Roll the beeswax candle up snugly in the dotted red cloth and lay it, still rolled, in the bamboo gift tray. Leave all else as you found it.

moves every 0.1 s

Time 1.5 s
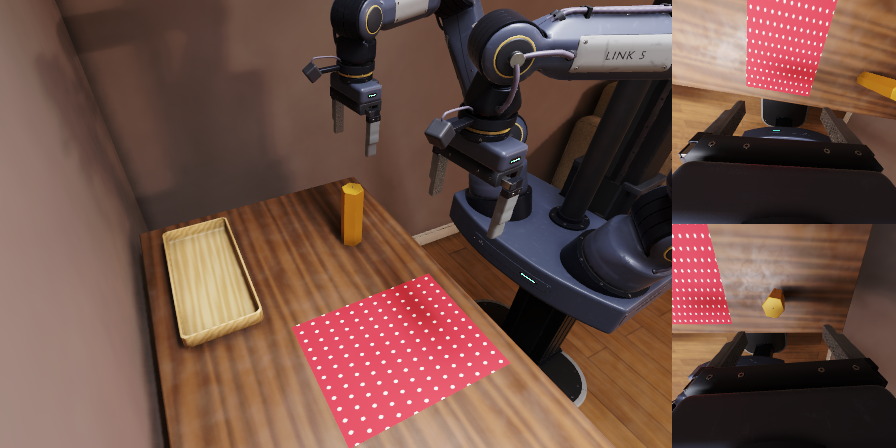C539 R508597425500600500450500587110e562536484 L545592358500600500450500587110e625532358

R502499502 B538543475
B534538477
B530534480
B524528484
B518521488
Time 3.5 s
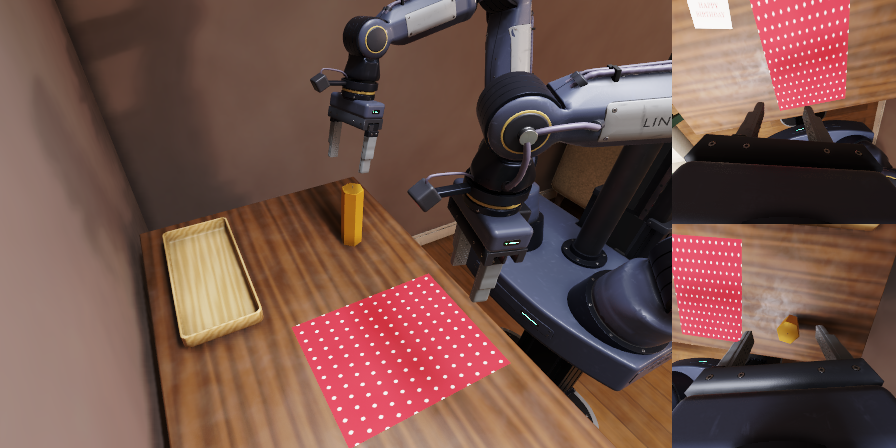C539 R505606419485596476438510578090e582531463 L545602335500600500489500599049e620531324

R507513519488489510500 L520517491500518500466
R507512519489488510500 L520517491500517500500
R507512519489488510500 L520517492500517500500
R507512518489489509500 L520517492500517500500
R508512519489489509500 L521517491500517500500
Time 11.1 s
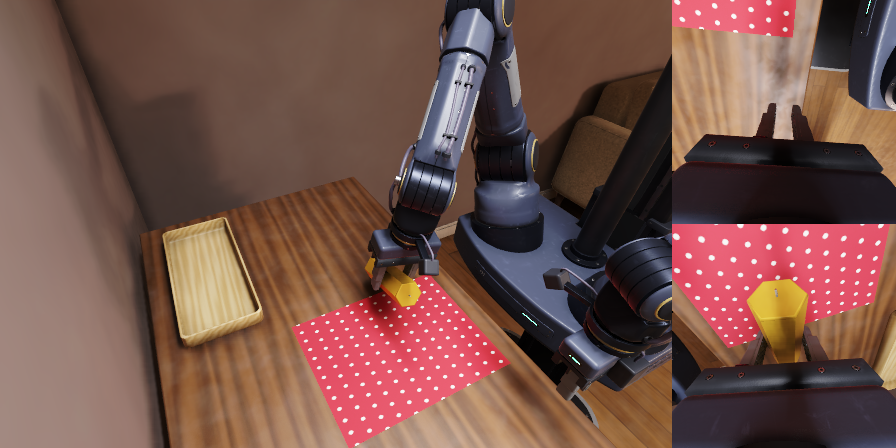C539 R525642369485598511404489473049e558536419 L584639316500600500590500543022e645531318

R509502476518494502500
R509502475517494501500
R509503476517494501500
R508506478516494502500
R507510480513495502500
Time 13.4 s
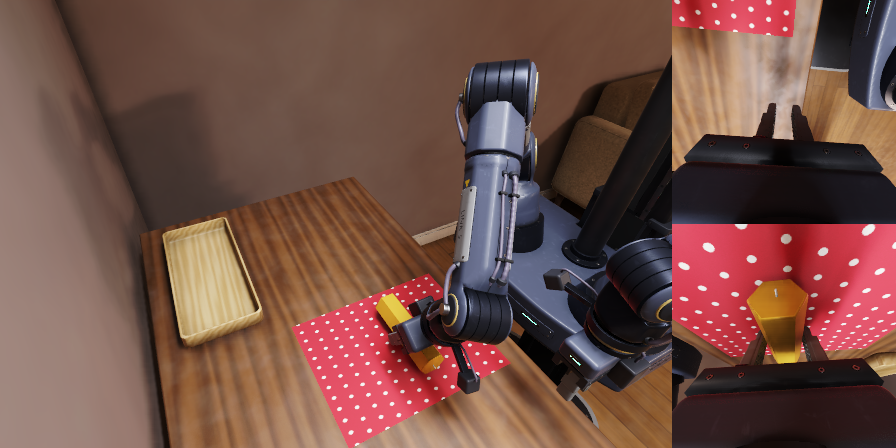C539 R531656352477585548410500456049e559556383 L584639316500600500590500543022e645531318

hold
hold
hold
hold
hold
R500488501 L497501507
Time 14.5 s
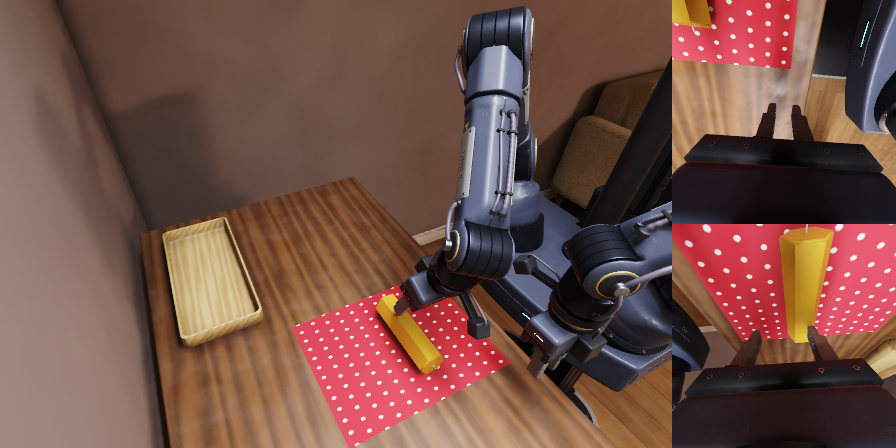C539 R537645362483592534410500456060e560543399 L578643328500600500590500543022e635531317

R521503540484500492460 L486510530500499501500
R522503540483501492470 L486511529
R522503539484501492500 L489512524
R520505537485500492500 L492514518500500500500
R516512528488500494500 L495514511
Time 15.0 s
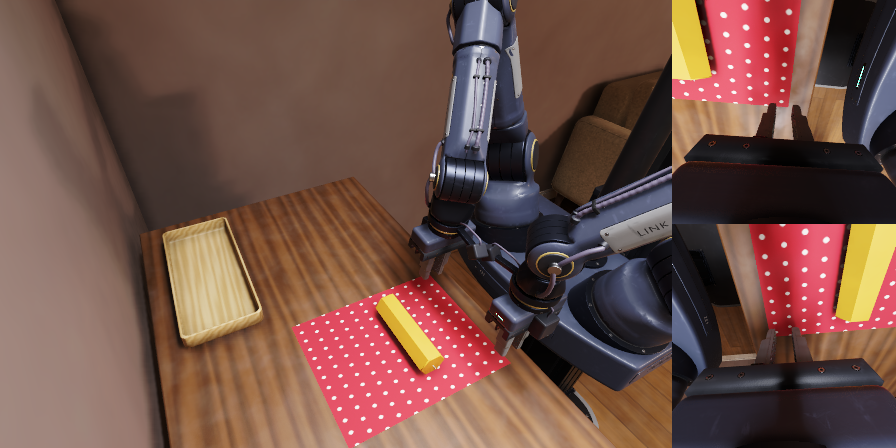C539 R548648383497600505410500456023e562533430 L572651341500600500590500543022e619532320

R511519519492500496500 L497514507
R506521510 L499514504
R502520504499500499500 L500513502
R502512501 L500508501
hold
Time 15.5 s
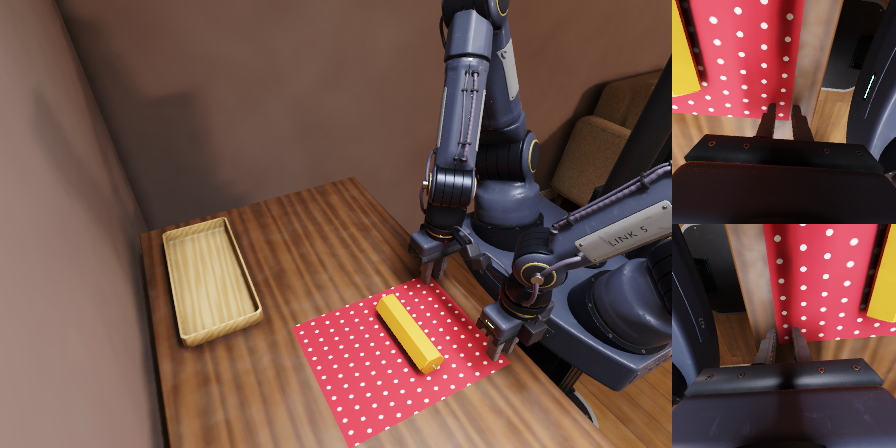C539 R550657387500600500410500457023e559534431 L571657343500600500590500543022e610534322

hold
hold
R500499500
hold
R500500500
R500500499
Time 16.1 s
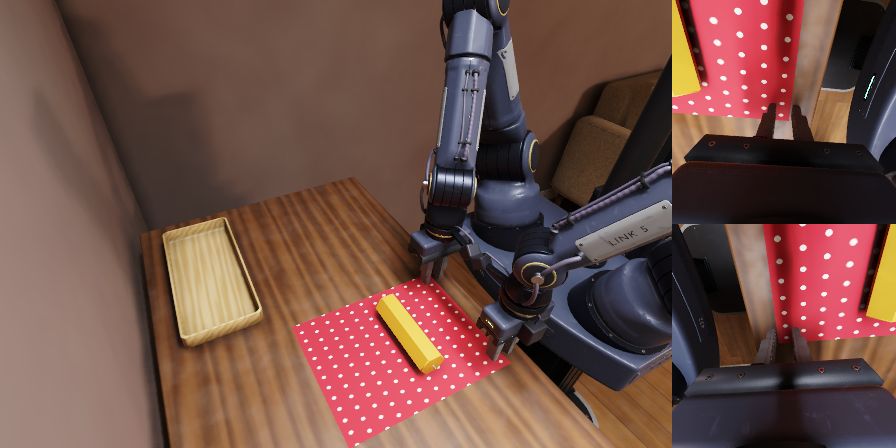C539 R550657387500600500410500457023e559534431 L571657343500600500590500543022e610534322

hold
hold
hold
R501501500 L502501500
R502503499 L502504499
R502505499 L502505499
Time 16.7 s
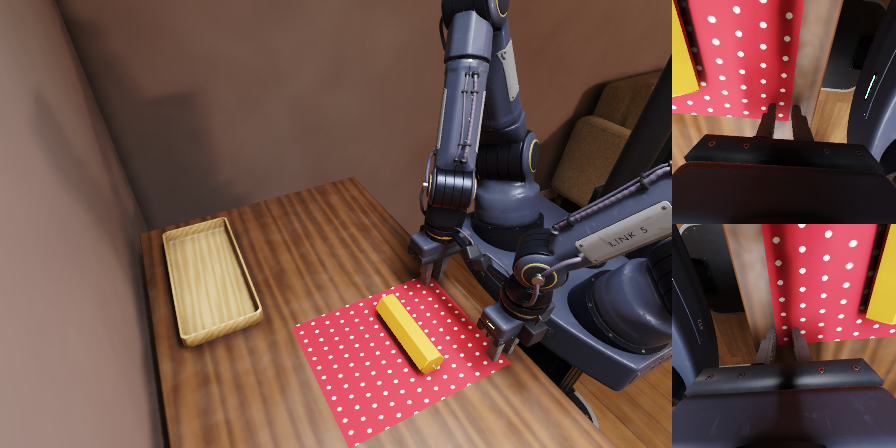C539 R550657386500600500410500457023e558534430 L571658342500600500590500543022e610534322

R501505500 L501504500
R501503501 L501503500
R501503501
hold
hold
R500502500500500500493 L500502500500500499494
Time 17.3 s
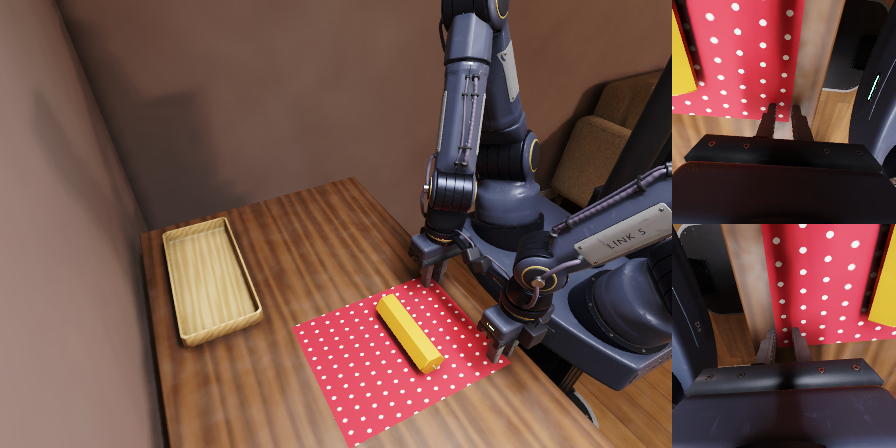C539 R550658386500600500410500457023e558535429 L571658342500600500590500544022e609534322

R499502500 L499502499
R498501499500499500490 L498501499500500500488
R497501499 L498501499
R497501499500500500491 L498501499500500500495
R497501499500501500494 L498501498
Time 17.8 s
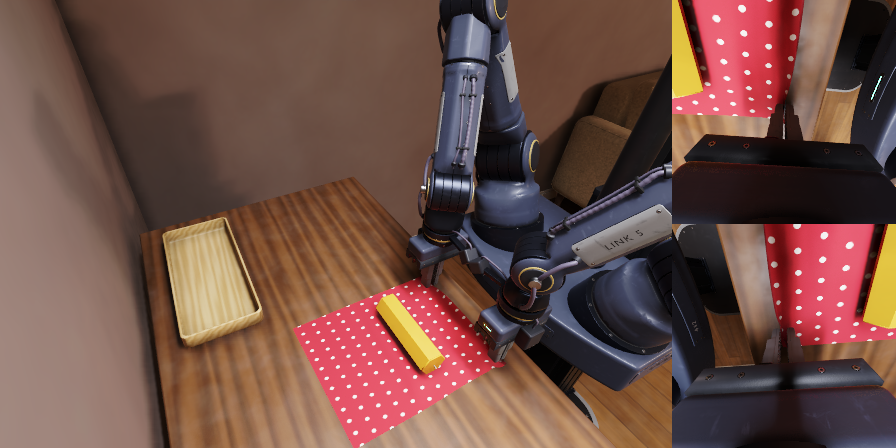C539 R548658385500600500410500456009e557535429 L570658342500600500590500544002e609535322

R498501499 L498501498
R499501500500500500495
L500502500
hold
hold
hold
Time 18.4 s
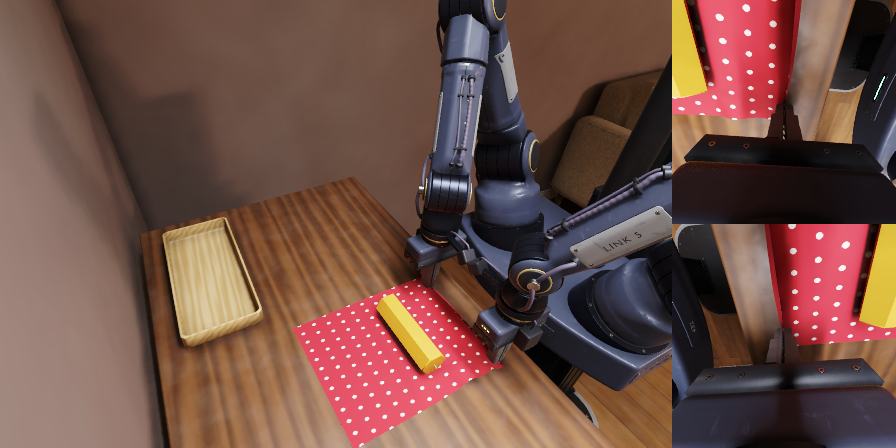C539 R548658385500600500410500456002e557535428 L569658341500600500590500544002e608535321

R497491499 L497492499
R494481497 L494481497
R491471496 L491471495
R489467495 L488466494
R484467492 L483467492
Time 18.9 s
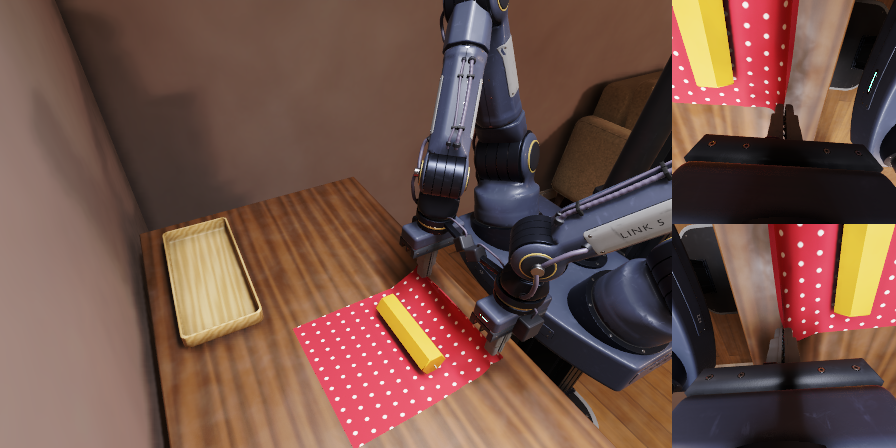C539 R543647383500600499410500456002e560533436 L565647339500600500590500544002e616533320

R479471490 L479471490
R475475488 L475475488
R473480487 L472479487
R470488486 L470487485
R468494484 L468494484500500500500
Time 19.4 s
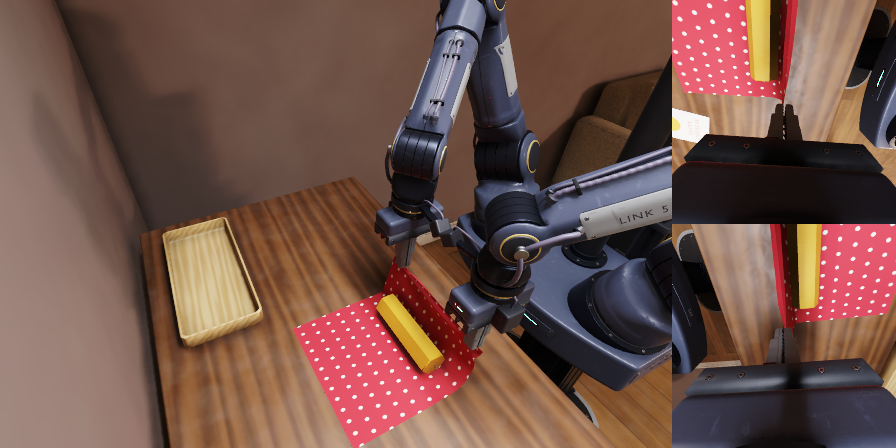C539 R529635376500600500410500456002e558534436 L550635332500600500590500544002e615534318

R468503484 L468504484
R469510485 L469511485
R474519488 L473520487
R480527491 L480527490
R489530495 L489530495
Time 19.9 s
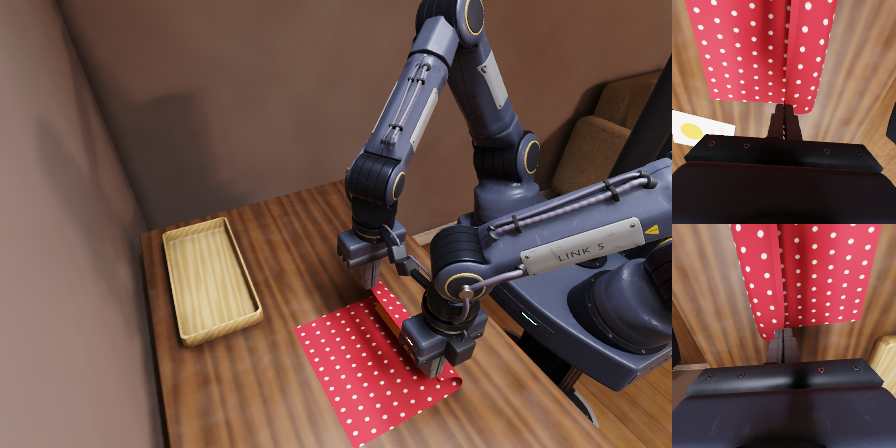C539 R514643368500600500410500456002e547541425 L535643325501600500590499544002e599541316

R497530499 L498530498
R505525502 L505525502
R508517504 L509517504
R506508503 L507508503
R503503502
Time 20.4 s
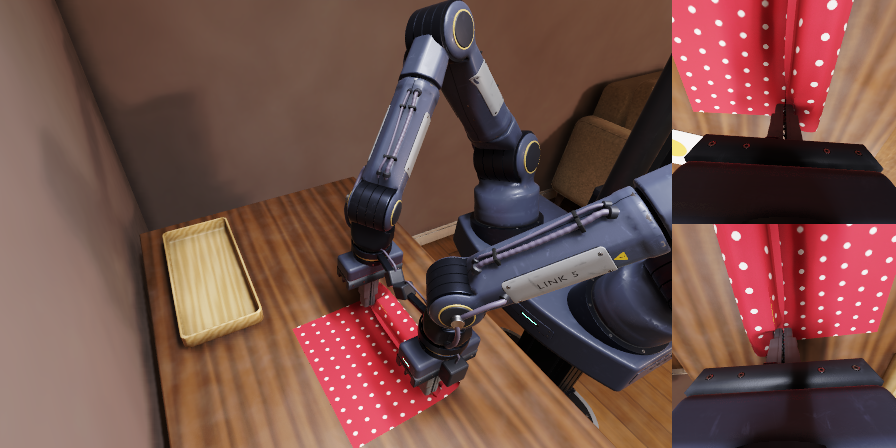C539 R515654369500600499410500456002e543545422 L536654325500600500590500544002e594544315

L501501500
hold
hold
hold
R501499500500500500500
hold
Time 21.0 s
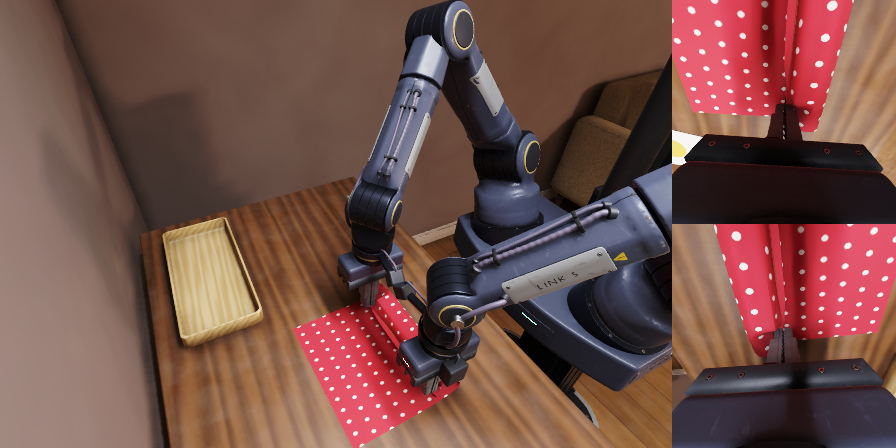C539 R515654368500600499410500456002e543545422 L536654325500600500590500544002e594544315

R501500501
hold
R501499500
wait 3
R500500501500500500521 L501500500500500500520
hold
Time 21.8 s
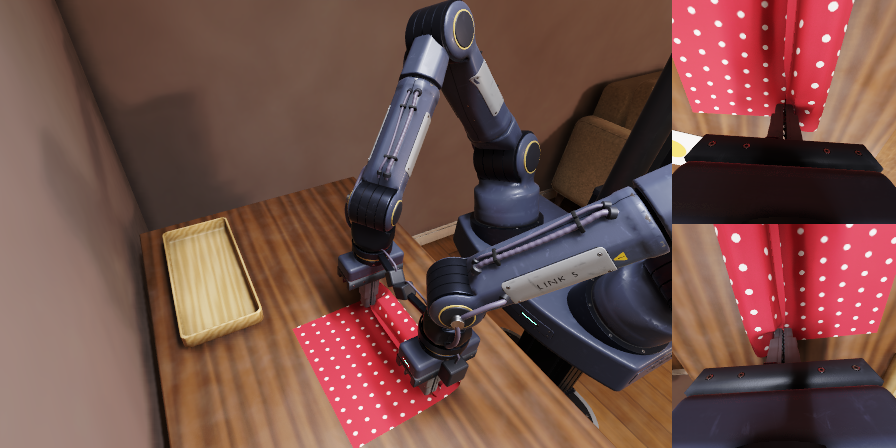C539 R515654368500600499410500457002e543545422 L536654325500600501590500544002e594544315

R501500500
hold
hold
hold
R500497501 L501497500
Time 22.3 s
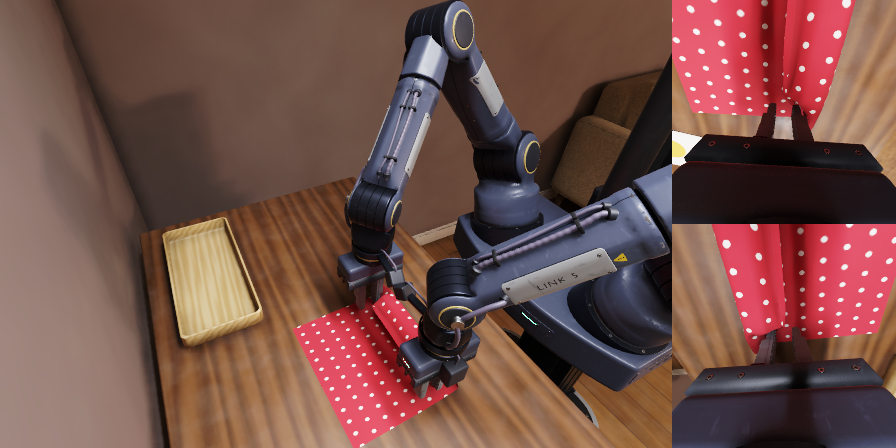C539 R515654368500600499410500457023e543545421 L536655325500600500590500544022e594544315

R498491501501500500500 L499489499
R494484499 L494482497
R483482492 L482482492
R470485486 L470485486
R461494482 L461494482
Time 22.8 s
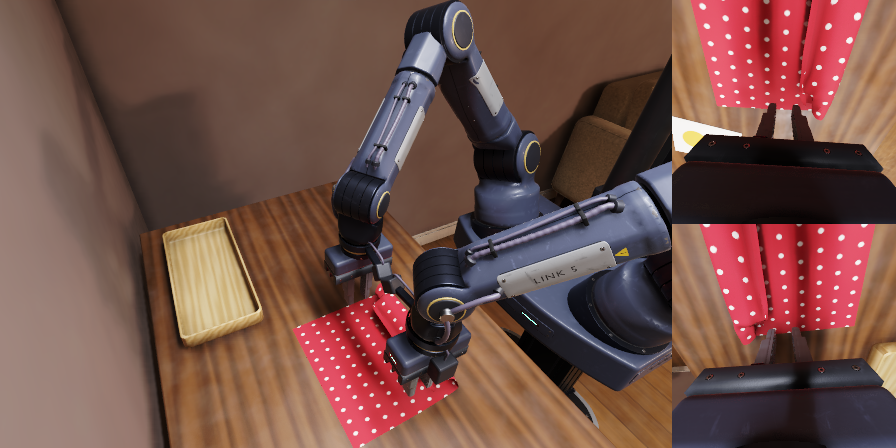C539 R507647365500600500410500457023e542546421 L528647321500600500590500544022e593545315

R459502481 L458502481
R458505481 L458505481
R462506482 L462506482
R470511486 L470510486
R480515491 L480515491
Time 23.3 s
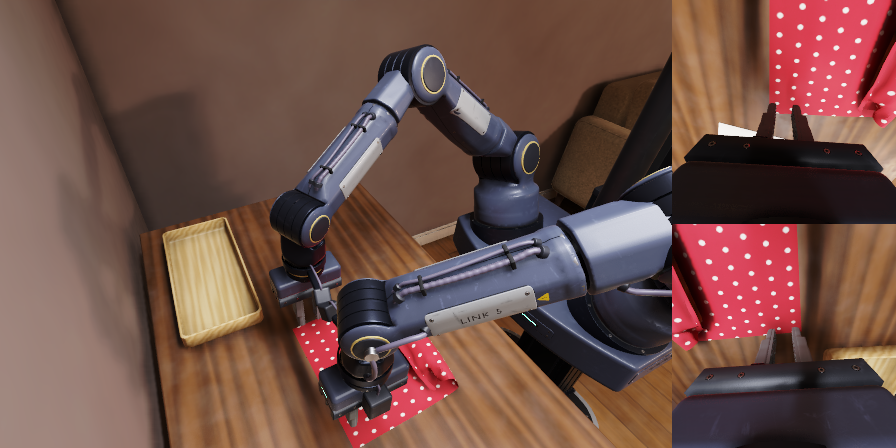C539 R485650355501600500410501456023e532560410 L507650311500600501590499544022e578559313

R489517495 L489517495
R496516498 L496516498
R499508500 L499509500
R501502501
hold
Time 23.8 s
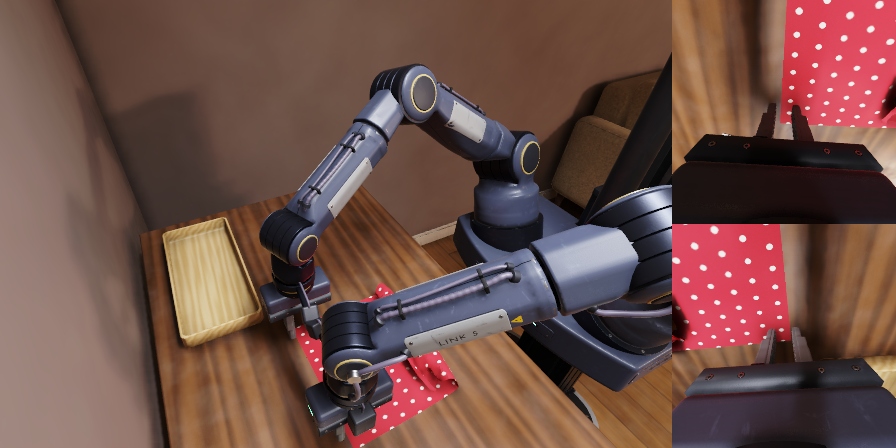C539 R482657354501600500410501457023e529565408 L503657310500600501590500544022e574564313

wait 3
L501499501
R502499501
L501499501
hold
hold
R501500499
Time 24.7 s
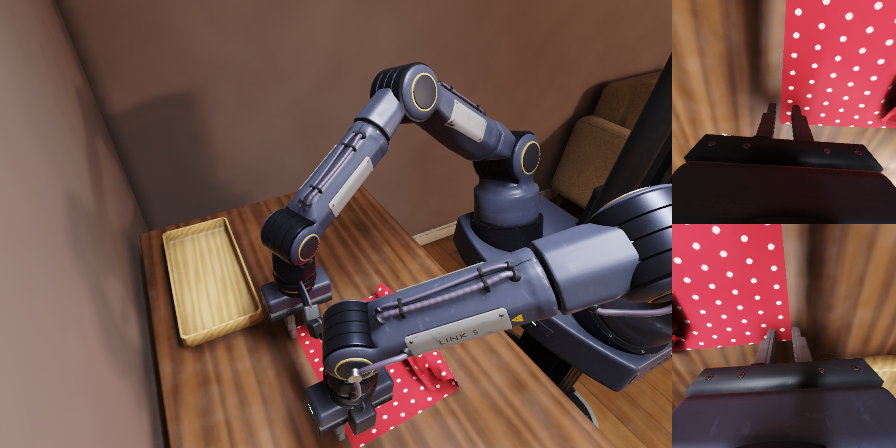C539 R483657354500600500410500457023e529565408 L503657310500600500590500544022e574564313

R500503496500498500500 L504502498500498500500
R500506494500497500500 L505505497500497500500
R501506496 L504505497
R501505499 L502504499
R501504501 L502504500
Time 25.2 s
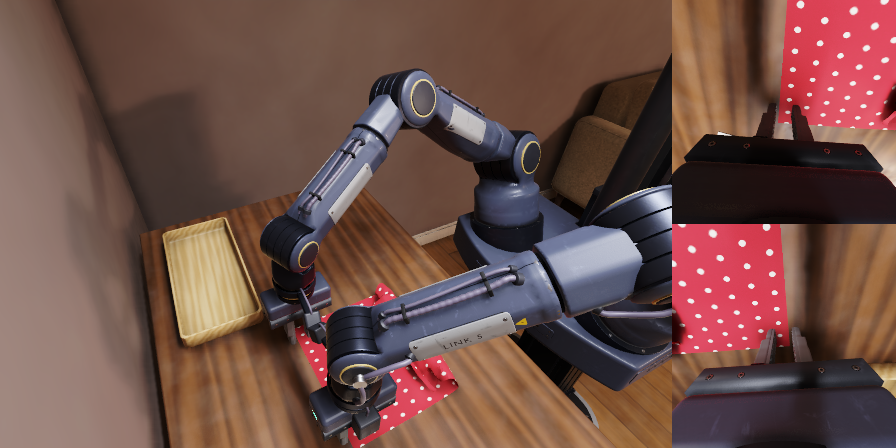C539 R482658352500600500411500454023e528567406 L504658309500600500589500546022e575564312

hold
hold
R501504501500500500493 L502503500500500499494
R502503501 L503503500
R504502502500500500487 L504503501500500500488
R505502503 L505502502
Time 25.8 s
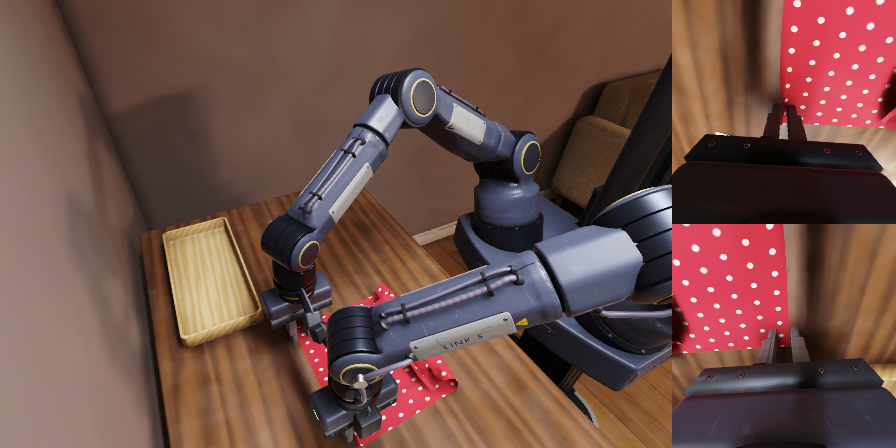C539 R483658352501600500411501454011e528567407 L505658310500600501589500546009e575564312

R505502503500500501482 L504502502499500500495
R504502503 L505502502
R504502503500500500500 L505502502500500500500
hold
R503502502 L503502501
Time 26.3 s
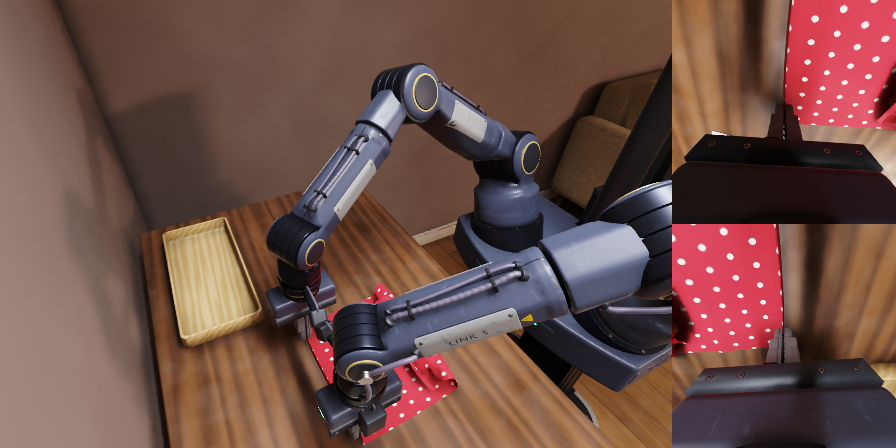C539 R484658353500600500411500454002e529565408 L506658310500600500589500546002e576563312

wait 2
L502502501
hold
R502501502 L502501501
R504493503 L504493502
R507482504 L507482504
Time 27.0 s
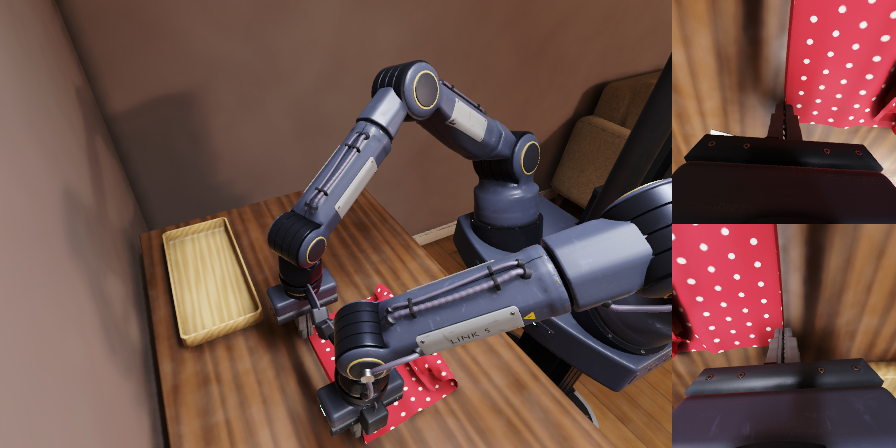C539 R485656354500600500411500454002e530564408 L507656311500600500589499546002e577562312

R510470505 L509470505
R511464506 L511465506
R513463507 L513463507
R516463508 L517463509
R521466511 L521466511
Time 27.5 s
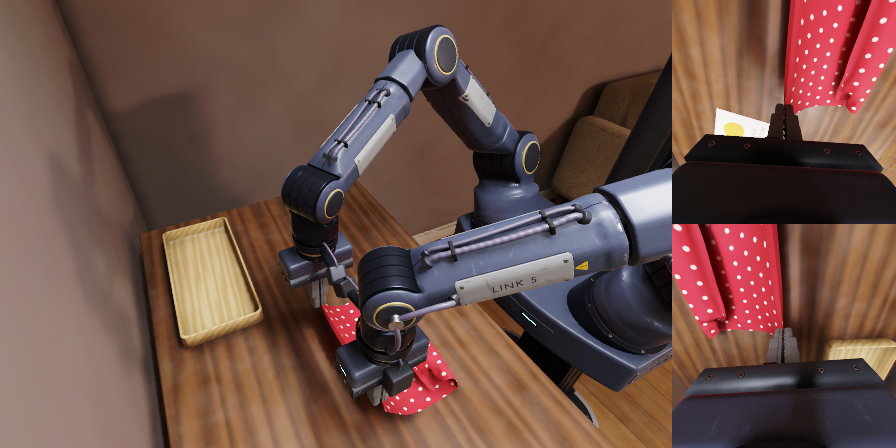C539 R492638357500600500411500454002e537553415 L514637314500600500589500546002e586551314

R524470512 L524470512
R527472514 L527472514
R529475515 L529475515
R531480516 L531480516
R533485517 L533485518
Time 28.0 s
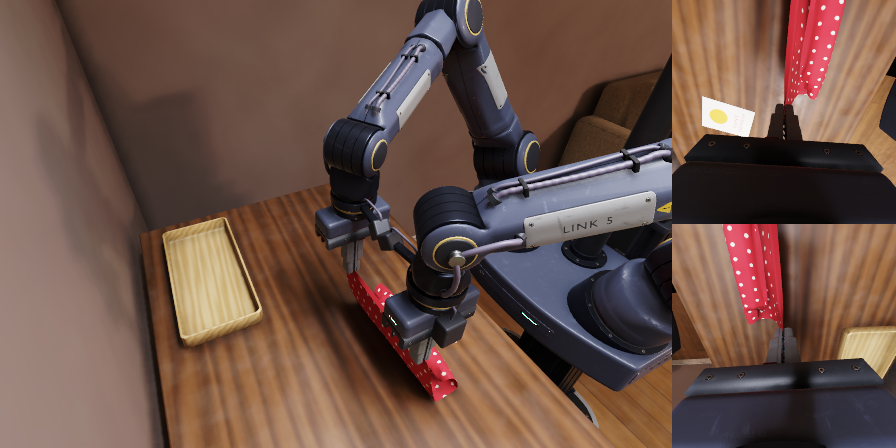C539 R507625365500600500411500454002e548541426 L530625322500600500589500546002e602540316

R535491518 L535492518
R536497519 L536497519
R535503518 L535503518
R535508518 L535508518
R533514517 L533513517
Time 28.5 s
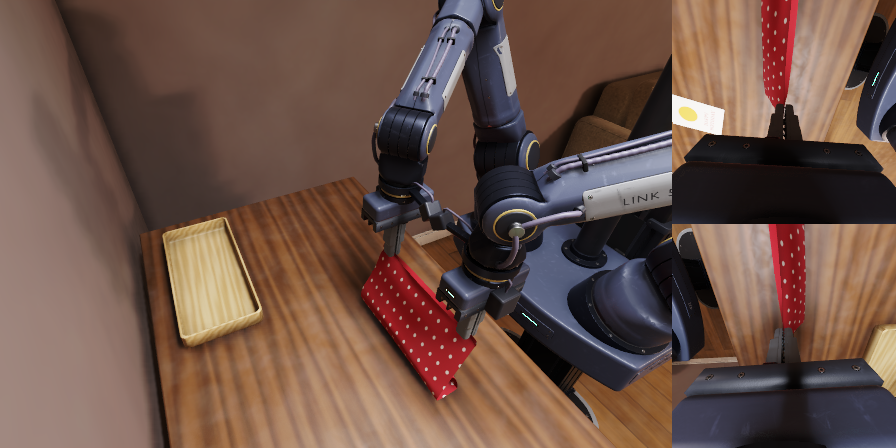C539 R526626375500600500411500454002e558534437 L549626332500600500589500546002e617533318

R531519516 L531519516
R526525514 L527525514
R522530512 L523530512
R516532508 L515532508
R510534505 L510535505
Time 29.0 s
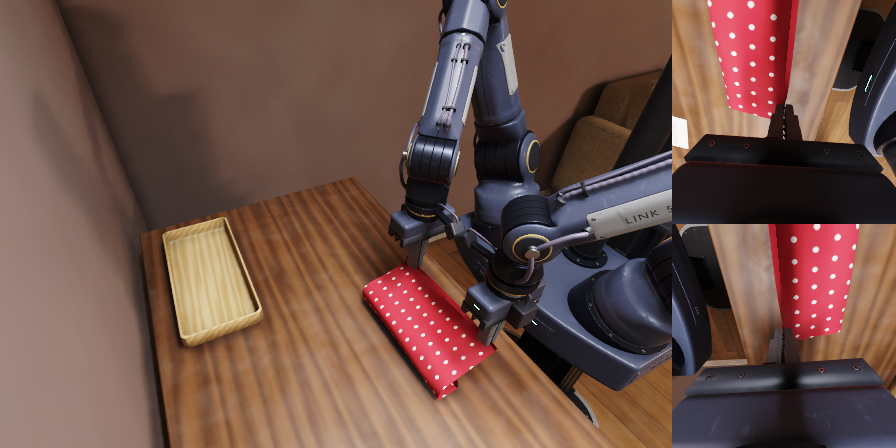C539 R538642381500600500411500454002e560533438 L560642338500600500589500546002e618533318

R502529501 L502530501
R496524498 L496524498
R491519496 L492518495
R489516494 L489516494
R488515494 L488515494
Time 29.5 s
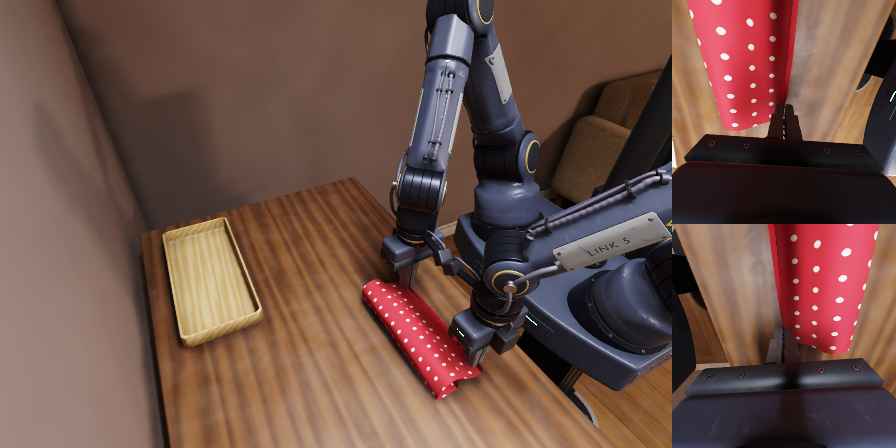C539 R534654379500600500411500454002e552537430 L556654336501600500589499546002e606537318

R488513494 L489513494
R493509497 L492508496
hold
R501499500 L501500500
hold
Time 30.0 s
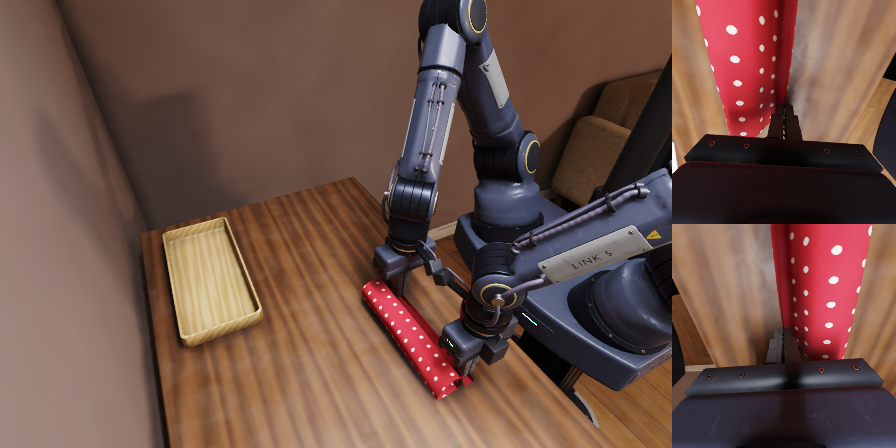C539 R531657378500600500411500454002e549540427 L554657335500600500589500546002e602539317

hold
hold
R501500500500500500514 L501499501500500500514
hold
hold
R501499501
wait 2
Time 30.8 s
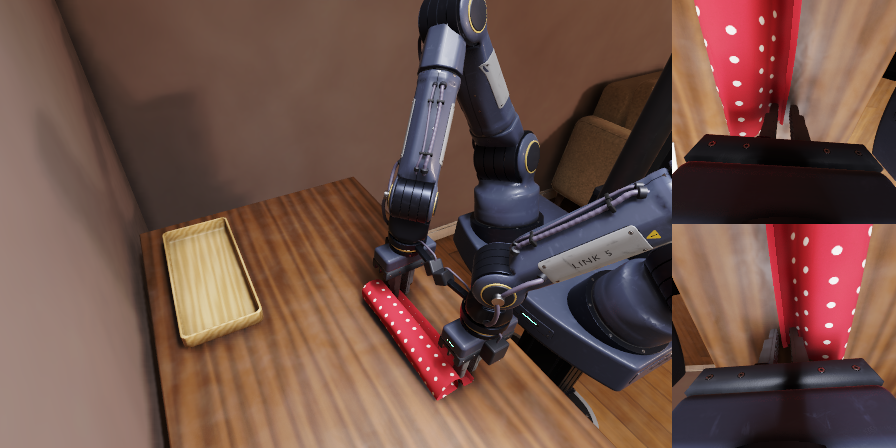C539 R531657378500600500411500454016e549540427 L554657335500600500589499546016e602539317

R501496500500500500506 L501496500500500500506
R501488501 L502486501
R502478499 L505474499
R504468495 L510463495
R503468485500501500540 L518461488500500500538
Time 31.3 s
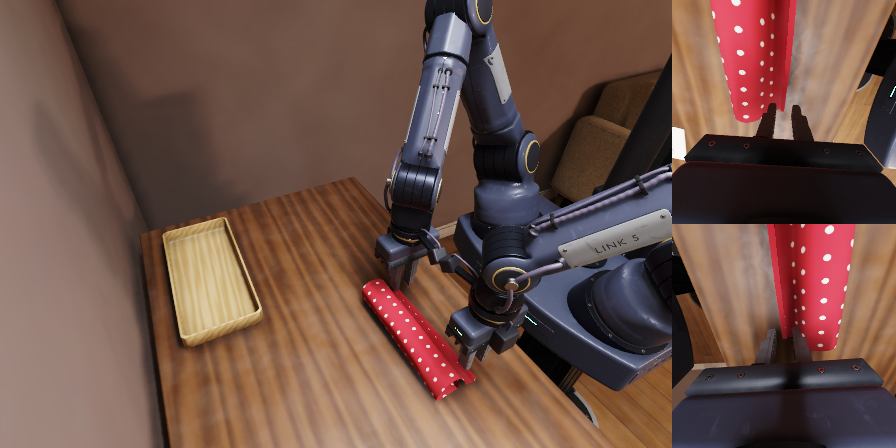C539 R532648377500600500411500454022e553537431 L556647334500600500589500546022e611535317

R501478469500501500540 L528466478
R500489457500501500535 L535474470500500500500
R500495454500501500500 L536478468
R500497459500501500500 L533480472
R500498469500501500500 L526484478
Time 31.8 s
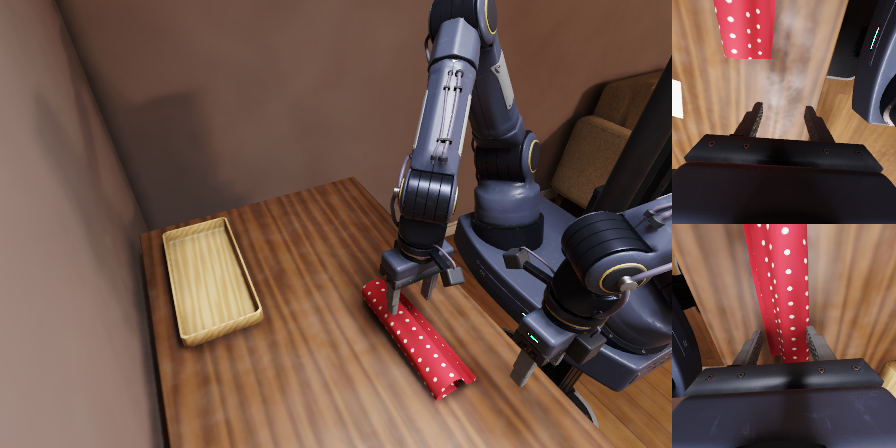C539 R532642356500600500410500456070e551540419 L572632319500600500589500546060e638531317

R500498480 L517489486
R500499492 L508495494
hold
hold
hold
hold
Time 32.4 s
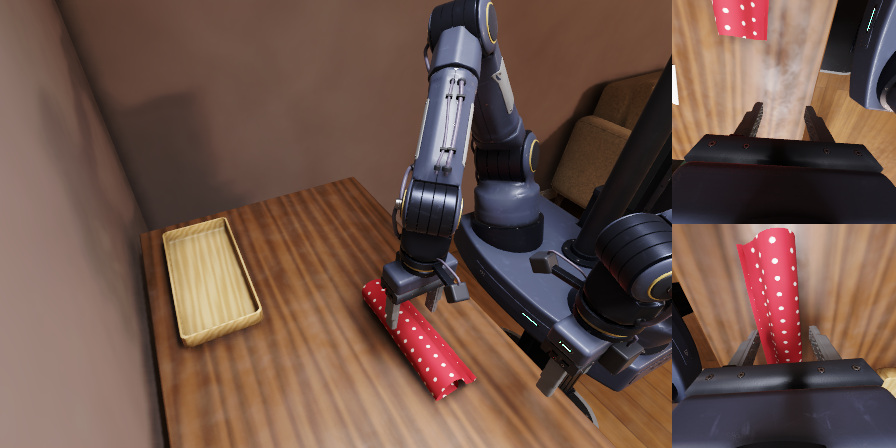C539 R532641351500600500410500456071e550542415 L577629315500600500589500546060e644531318

L501499501
hold
R500500502
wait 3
R501507501
R501515501
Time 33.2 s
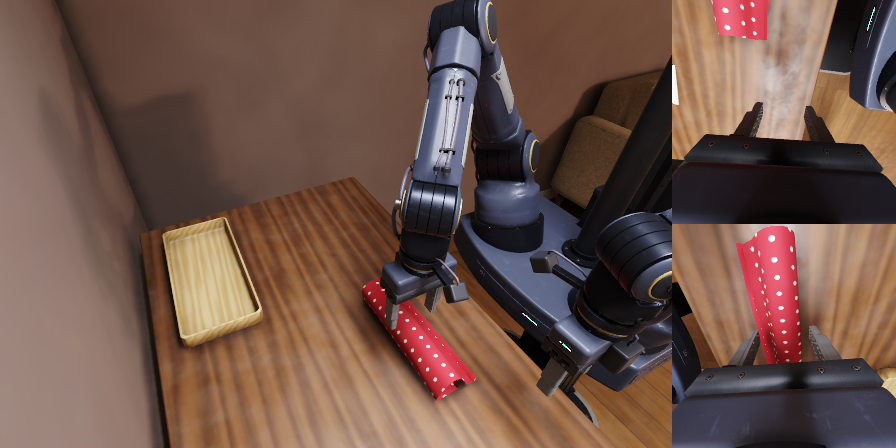C539 R532643351500600500410500456071e550542414 L577629315500600500589500546060e644531318

R501521501
R501523501
R502521501
R502517501
R501510501
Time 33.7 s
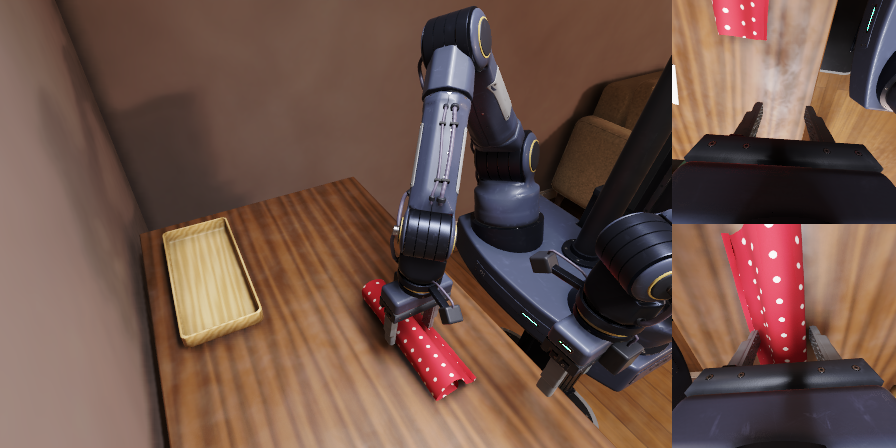C539 R532654351500600500410501456071e547546409 L577629315500600500589500546060e644531318

hold
hold
R501499501500500500460
R501500501500500500460
R500500501500500500460
R500499501500500500460
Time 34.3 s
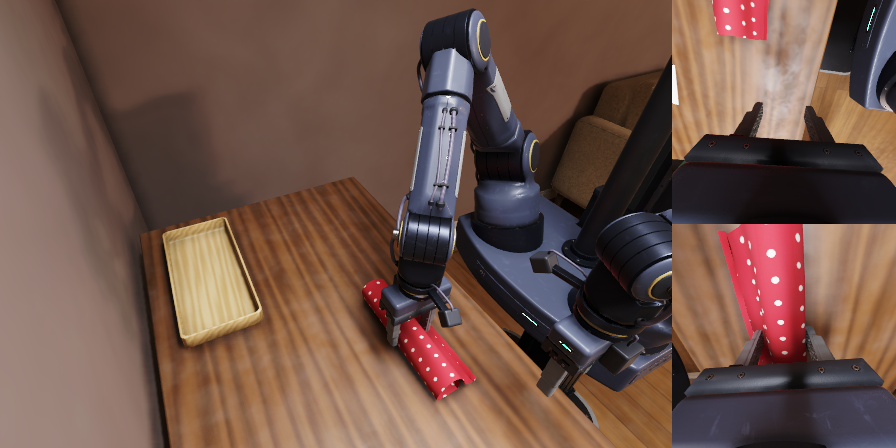C539 R532655351500600500410500456053e547546409 L577629315500600500589500546060e644531318

R501499501500500500460
R501499501500500500490
R501499501499500500490
R500499501499500500490
hold
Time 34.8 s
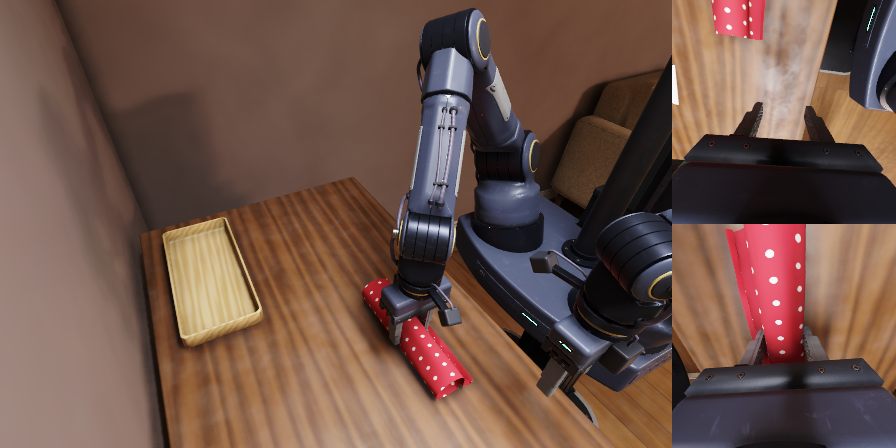C539 R532655351500600500410500456051e547546409 L577629315500600500589500546060e644531318

hold
hold
R501499501500500500500
hold
hold
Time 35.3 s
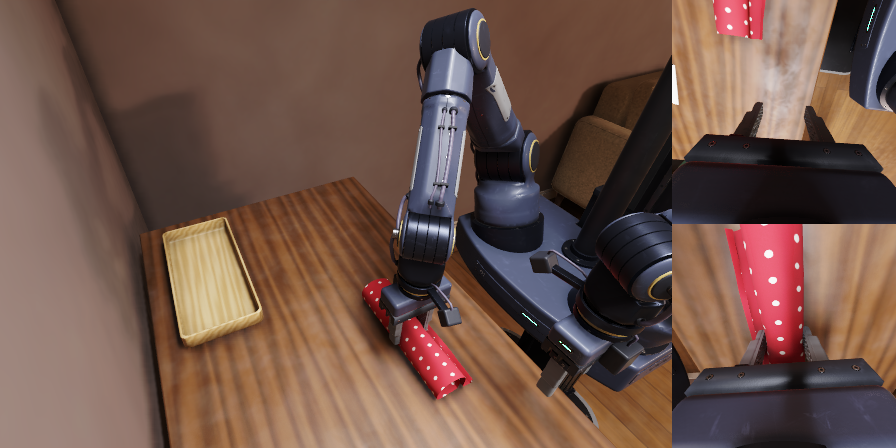C539 R532655351500600500410500456050e547546409 L577629315500600500589500546060e644531318

hold
hold
R499489501
R496476502
R490464504
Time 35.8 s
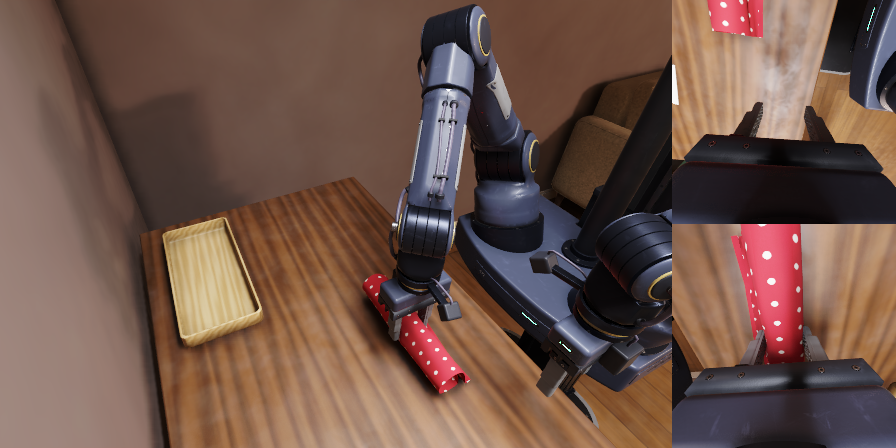C539 R531650351500600500410500456050e548544412 L577629315500600500589500546060e644531318

R484457506500500501500
R472464510499500503500
R459475514498501504500
R451489516498501505500
R450497517498500505500
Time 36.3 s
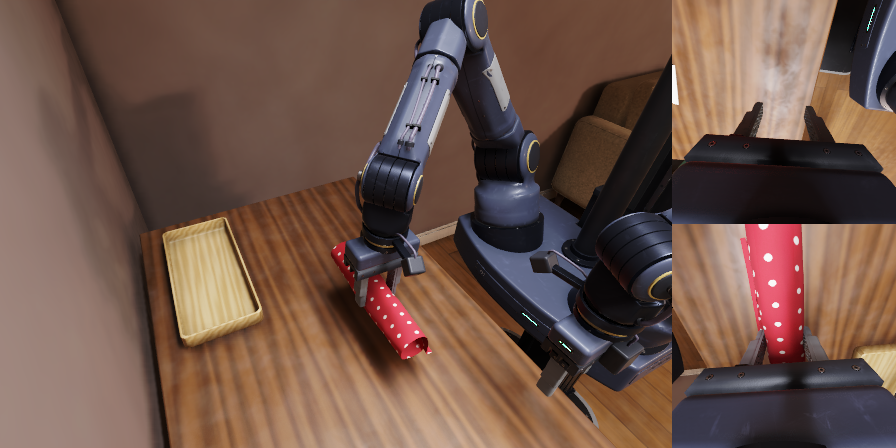C539 R513635357495600498410495457050e548542421 L577629315500600500589500546060e644531318

R449500517497500506500
R449500518497500506500
R449500517497500506500
R449500517497501506500
R449500517497501506500
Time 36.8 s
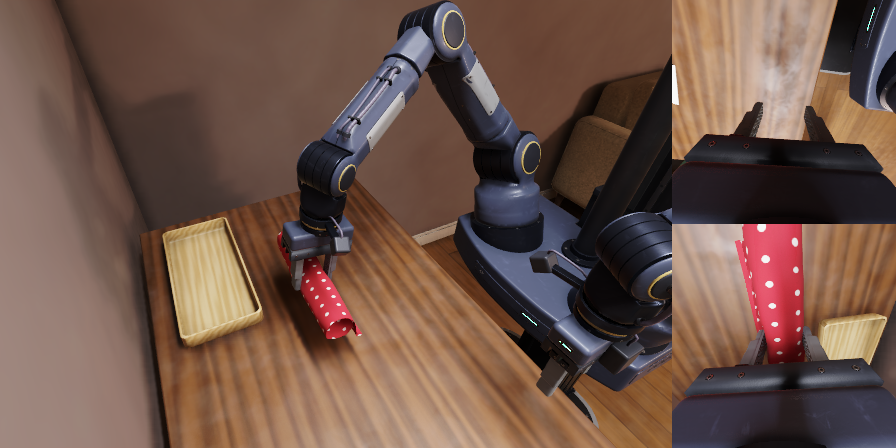C539 R485636366485599493411483458050e540547426 L577629315500600500589500546060e644531318

R450500517498500506500
R449500517498500506500
R450499516497500506500
R450499517497501506500
R451500516497501505500
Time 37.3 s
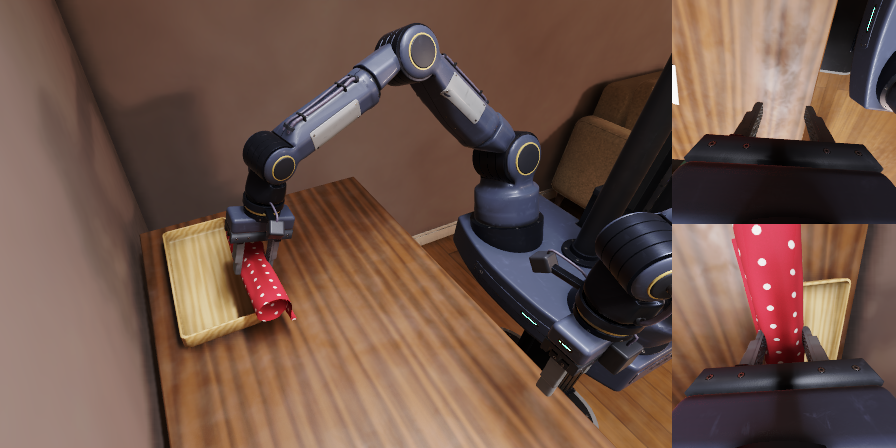C539 R456637376475596488413473459050e530556428 L577629315500600500589500546060e644531318

R450500516497500506500
R450499517498500506500
R450499517498501506500
R453499515497501506500
R463499512498500505500
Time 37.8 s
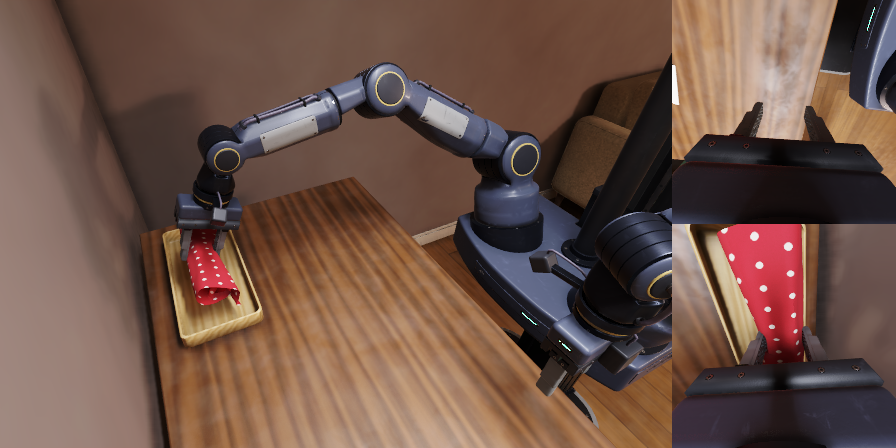C539 R429637384466593484416462461050e519573427 L577629315500600500589500546060e644531318

R474498509499500503500
R486498504499500502500
hold
hold
hold
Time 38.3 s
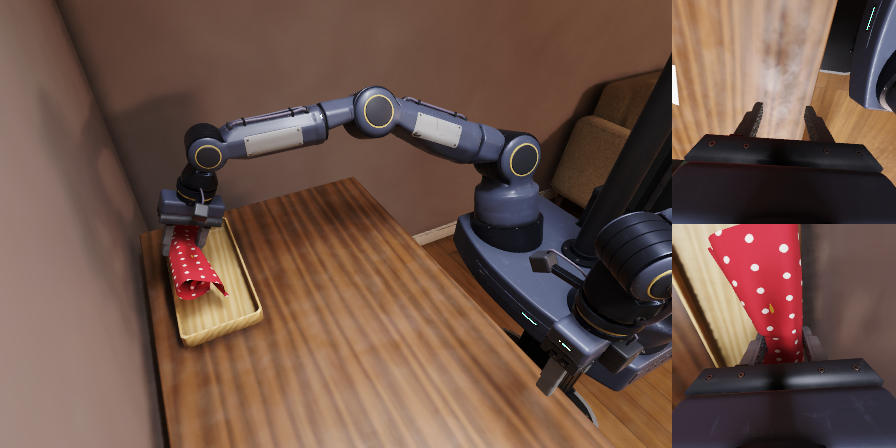C539 R421637387463591483417460462050e516580425 L577629315500600500589500546060e645531318

hold
hold
hold
R502498500
hold
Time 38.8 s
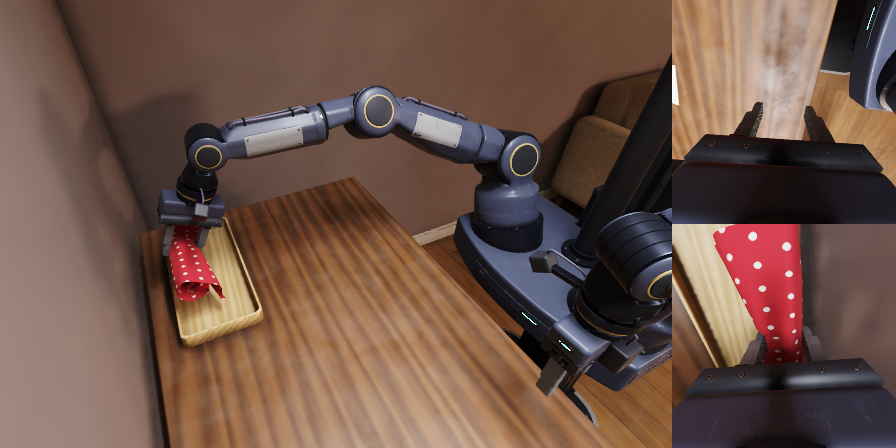C539 R421637387463591483417460462050e516580425 L577629315500600500589500546060e644531318

hold
hold
hold
hold
R501507500
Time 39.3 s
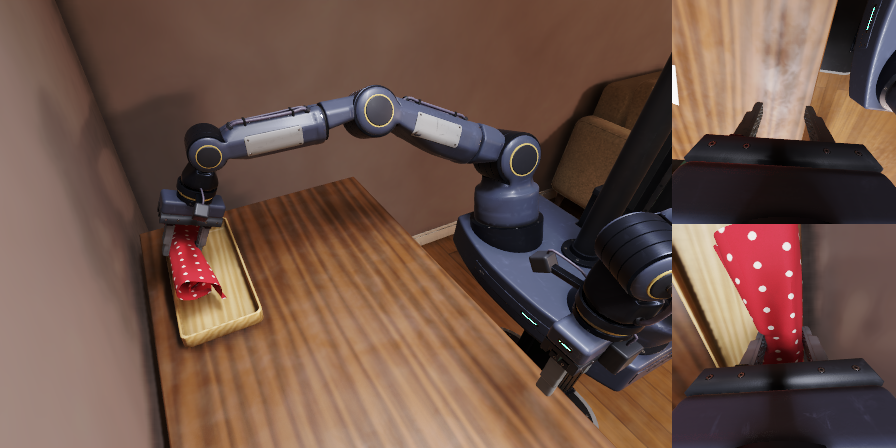C539 R421637387463591483417460462050e516580425 L577629315500600500589500546060e644531318

R501516500
R501522500
R503522501500500499500
R508519503501500498500
R512515505502500497500
